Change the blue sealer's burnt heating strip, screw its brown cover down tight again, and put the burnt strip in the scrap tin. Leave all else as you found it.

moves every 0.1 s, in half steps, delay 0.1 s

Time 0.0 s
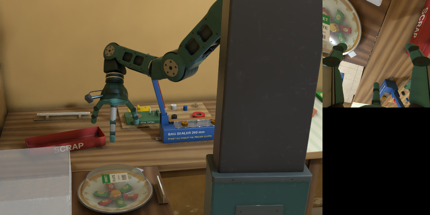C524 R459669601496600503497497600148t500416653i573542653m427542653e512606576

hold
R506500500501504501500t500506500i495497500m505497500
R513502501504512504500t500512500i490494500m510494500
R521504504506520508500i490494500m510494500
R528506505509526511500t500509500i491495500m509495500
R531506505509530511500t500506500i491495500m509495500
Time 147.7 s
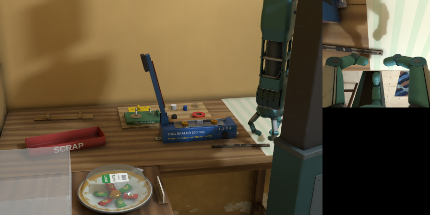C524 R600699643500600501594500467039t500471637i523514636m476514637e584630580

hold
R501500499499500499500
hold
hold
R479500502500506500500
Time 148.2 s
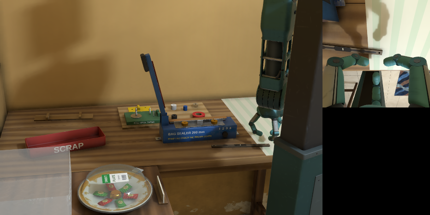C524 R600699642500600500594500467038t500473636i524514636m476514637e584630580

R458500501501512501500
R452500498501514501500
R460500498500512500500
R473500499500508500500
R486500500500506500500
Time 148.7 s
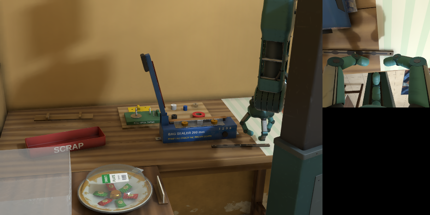C524 R591699643500600500591500458038t500473636i524514636m476514637e581631575

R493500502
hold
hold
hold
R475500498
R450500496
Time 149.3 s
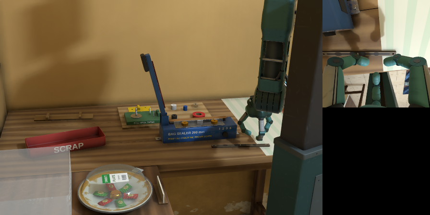C524 R589699643500600500590500456038t500473636i524514636m476514637e581631574

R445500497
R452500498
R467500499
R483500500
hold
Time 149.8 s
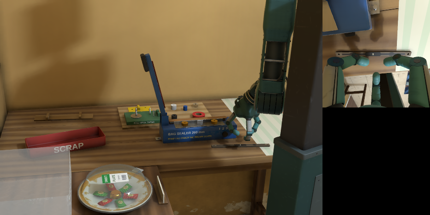C524 R578699642500600500590500456038t500473636i524514636m476514637e580631571

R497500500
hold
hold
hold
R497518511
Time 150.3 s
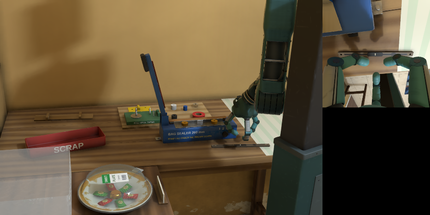C524 R576699642500600500590500456038t500473636i524514636m476514637e580631570

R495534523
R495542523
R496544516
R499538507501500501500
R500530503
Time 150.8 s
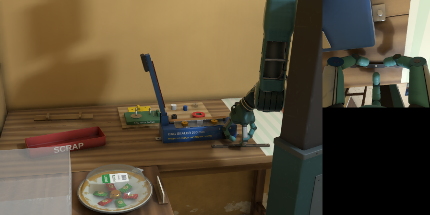C524 R575707646500600500590500456038t500473636i524514636m476514637e581631576

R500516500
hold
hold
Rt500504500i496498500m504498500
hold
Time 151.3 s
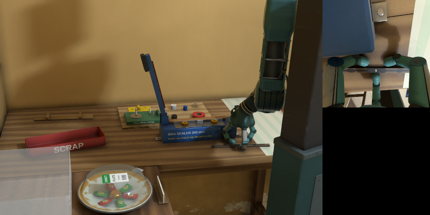C524 R575711647500600501590501456038t500473636i524514636m476514636e581631578

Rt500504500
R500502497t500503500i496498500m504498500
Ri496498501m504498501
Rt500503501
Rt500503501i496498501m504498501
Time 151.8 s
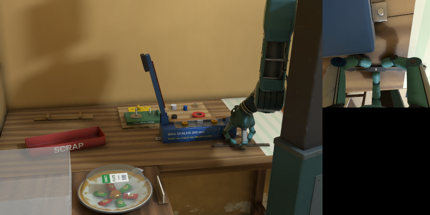C524 R575711647500600501590501456025t500478636i518510636m482510636e581631578

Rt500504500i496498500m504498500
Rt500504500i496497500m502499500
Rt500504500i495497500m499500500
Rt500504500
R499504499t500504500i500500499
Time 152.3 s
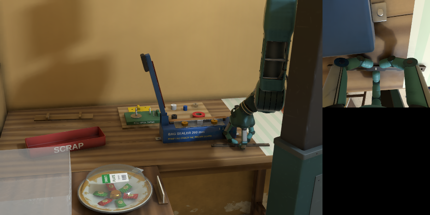C524 R576711647500600501590501456018t500483637i514508637m483510637e581631578

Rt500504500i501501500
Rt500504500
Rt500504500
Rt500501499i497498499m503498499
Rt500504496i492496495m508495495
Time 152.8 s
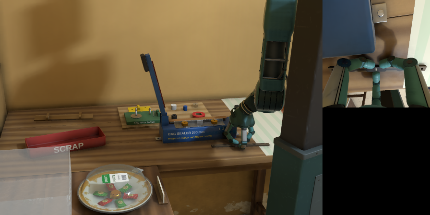C524 R575711647500600501590501456016t500488637i514508637m482510637e581631578

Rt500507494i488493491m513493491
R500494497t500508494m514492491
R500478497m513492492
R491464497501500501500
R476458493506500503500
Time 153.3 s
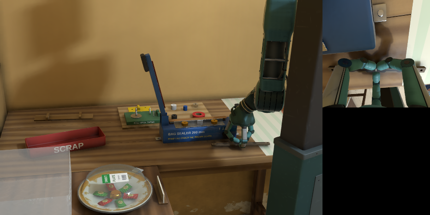C524 R575709647500600500590501456011t500490634i509505634m481511637e581631577

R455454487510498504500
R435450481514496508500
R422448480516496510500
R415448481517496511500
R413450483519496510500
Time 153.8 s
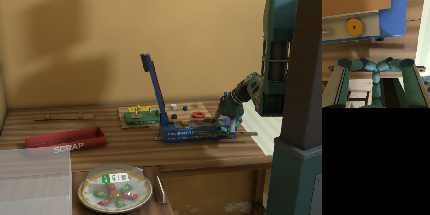C524 R559695643494599512590511459011t500490634i509505634m481511637e581630565

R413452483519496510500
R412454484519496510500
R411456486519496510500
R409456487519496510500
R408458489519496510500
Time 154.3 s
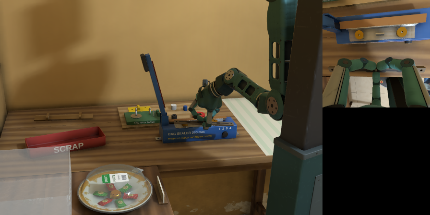C524 R538683640486595527591523464011t500490634i509505634m481511637e588629558

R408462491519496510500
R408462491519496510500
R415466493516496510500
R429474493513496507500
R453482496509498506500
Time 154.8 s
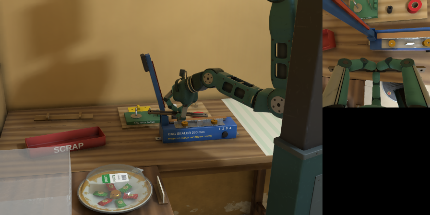C524 R511672638477587543589536473011t500491634i509505633m481511637e591630565

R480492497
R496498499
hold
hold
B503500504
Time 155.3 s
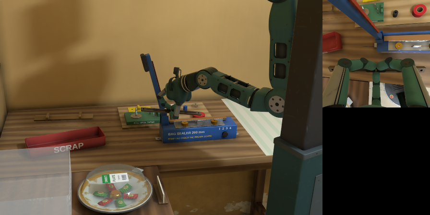C524 R507670638476586545589539475011t500491634i509505633m481511637e589630568

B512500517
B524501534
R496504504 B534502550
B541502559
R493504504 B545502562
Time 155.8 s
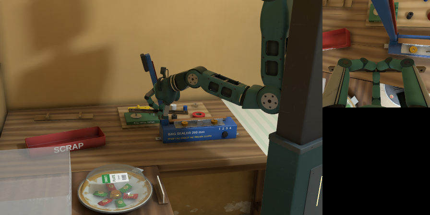C524 R492670636470586542591539485011t500491634i509505633m481511637e583630575

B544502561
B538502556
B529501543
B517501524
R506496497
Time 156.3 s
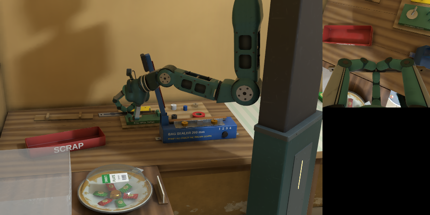C524 R465671632463586535592538503011t500491634i509505633m481511637e567630590

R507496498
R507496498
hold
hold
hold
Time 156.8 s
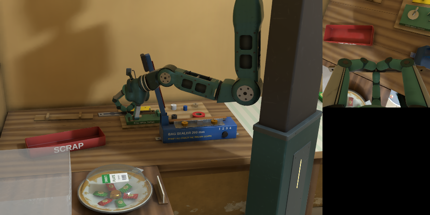C524 R466670631463586535592539504011t500491634i509505633m481511637e566630591

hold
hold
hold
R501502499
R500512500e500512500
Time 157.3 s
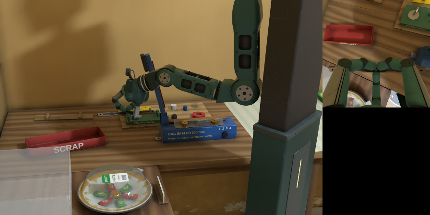C524 R465670631463586535592539504011t500491634i509505633m481511637e566630591

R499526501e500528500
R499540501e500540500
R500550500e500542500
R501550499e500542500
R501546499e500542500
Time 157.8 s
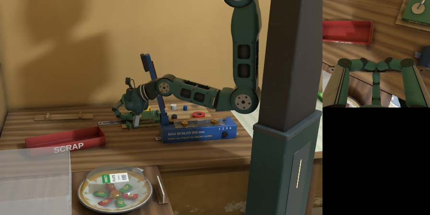C524 R465680631463586535592538504011t500491634i509505633m481511637e566637591

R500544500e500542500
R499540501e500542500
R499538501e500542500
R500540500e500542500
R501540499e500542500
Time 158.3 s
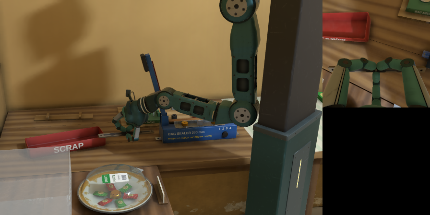C524 R465692631463586535592538504011t500491634i509505633m481511637e566649591

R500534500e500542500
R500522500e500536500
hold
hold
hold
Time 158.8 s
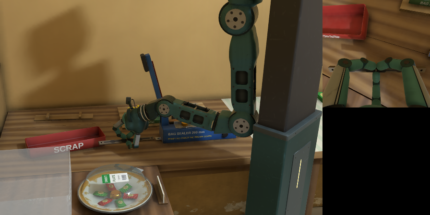C524 R465698631463586535592539504011t500491634i509505633m481511637e566658591

hold
hold
R472496506497500500500
R441488512493502499500
R414482520489504497500
R400482523487504499500
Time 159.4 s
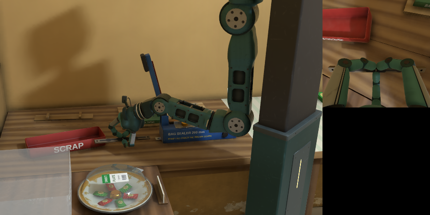C524 R461697632463586534592539503011t500491634i509505633m481511637e559658593

R393480524487504499500
R391476523487502499500
R391476523486502497500
R393478524486504497500
R393478524487504499500
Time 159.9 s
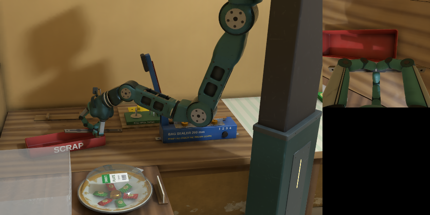C524 R434692638465590525593537496011t500491634i509505633m481511637e529654603

R397478520489504500500
R417480517490502499500
R441486512493502499500
R465492508
R482496502499500501500
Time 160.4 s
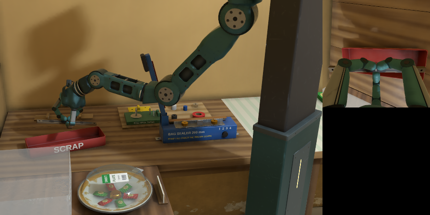C524 R407686644469594515594533488011t500491634i509505633m481511637e504639612

R493498502
hold
R499500501
hold
hold
R501500499
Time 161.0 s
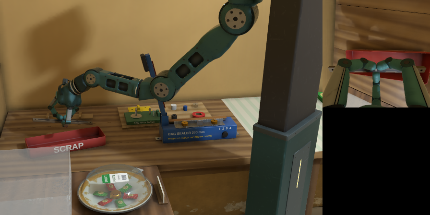C524 R404686645468594515593534488011t500491634i509505633m481511637e502637613

R501504499
R500522494
R501542490500498500500
R501554493
R501556499
R500546500
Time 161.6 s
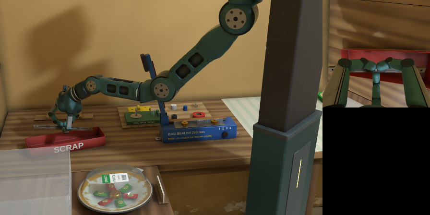C524 R405692643468594514594534489011t500491634i509505633m481511637e502637612

R501534501
R500516500
hold
hold
hold
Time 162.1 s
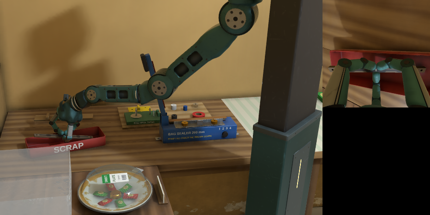C524 R405701643468594515593534489011t500491634i509505633m481511637e500635613

Rt500502498i496498497m508495495
Rt500500501i499500500m501500500
Rt500499500i501500500m499500500
Rt500498500i502501500m499501500
Rt500497500i503501500m498501500
Rt500497500i503502500m498501500
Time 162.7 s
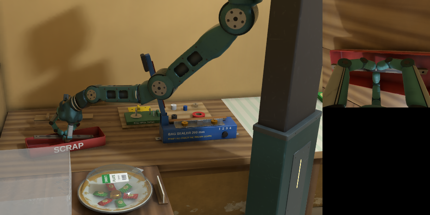C524 R405701643468594515594534489013t500490634i509505634m480512637e500635613

Rt500488501i509505501m493504500
Ri510506502m495503499
Rt500490501m498501499
Rt500496501i505503502m501499500
Rt500498501m502499500
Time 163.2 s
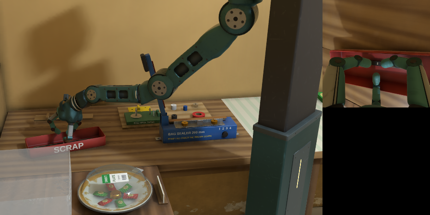C524 R405701643468594515594534489032t500477635i519511635m475514636e500635613

hold
R500486500m502499500
R500464500m502499500
R499444501
R500434500
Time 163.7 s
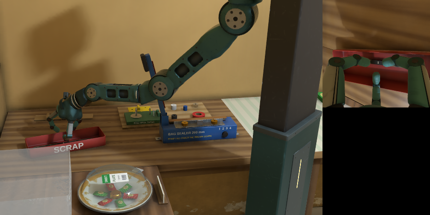C524 R405698643468594515594534489033t500475636i521512636m477513636e501636612

R501448501
R501474501
hold
hold
hold
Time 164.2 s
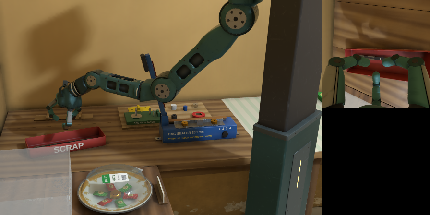C524 R405687643468594515594534489033t500475636i521512636m478513636e502637612

R513482496502500507500t500494500i505503500m495503500
R530462490503500514500t500490504i510506505m490506505
R548446485506500523500t500487510i514508513m486508513
R555434484507498527500t500483515i513508513m488507513
R558430481508498530500t500481512i516509511m484509511
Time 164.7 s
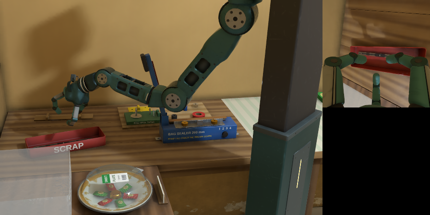C524 R412678641457588518589545490058t500464643i532519645m467519645e512645609

R556432482506500528500t500480506i516509505m484509505
R548442485505500524500t500482502i517510503m483510503
R535456490505498518500t500481500i517510501m483510501
R520476494503498511500t500482500i517510500m484509500
R504492499501500504500t500481499i516509499m484509499
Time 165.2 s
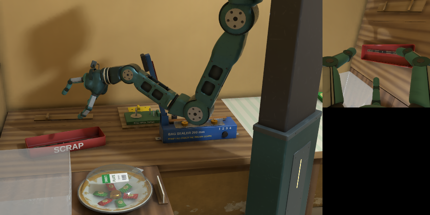C524 R424663637438576521577564495114t500434653i556533653m443533653e530654603

Rt500486500i514508499m486508499
Rt500490500
Rt500494500
Rt500498500
hold
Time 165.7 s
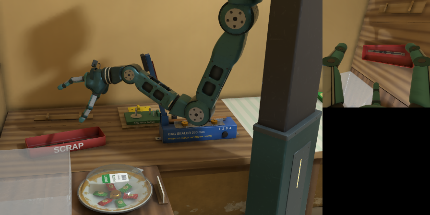C524 R423662637438575522576565495148t500415653i573542652m427542652e531654603

hold
hold
hold
hold
hold
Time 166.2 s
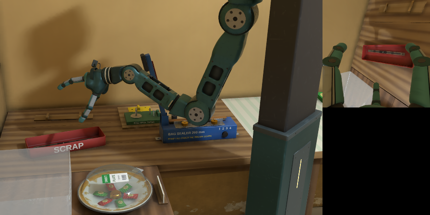C524 R423662637438575522576565495148t500415653i573542652m427542652e531654603

hold
hold
hold
hold
hold
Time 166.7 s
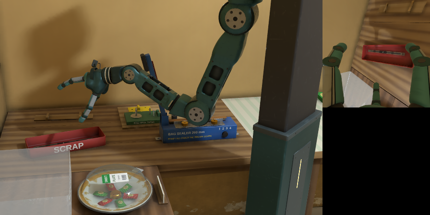C524 R424662637438575522576565495148t500415653i573542652m427542652e531654603

done
